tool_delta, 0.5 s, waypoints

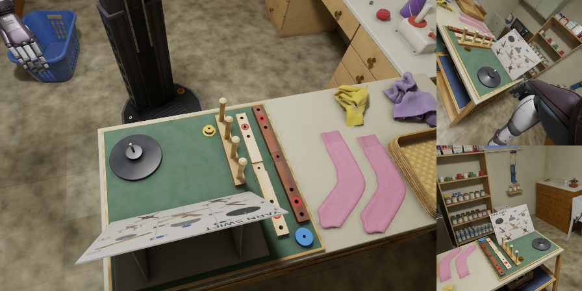R -479 564 608, 1 100 0, 61 -1 -79, 81, tips 13 -10 103, 18 89 104, 3 90 105, -11 90 102, -24 88 86. Base. Camera 1678, 4 86 51, 100 -4 0

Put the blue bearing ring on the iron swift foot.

R500504501500500500500 B583525587
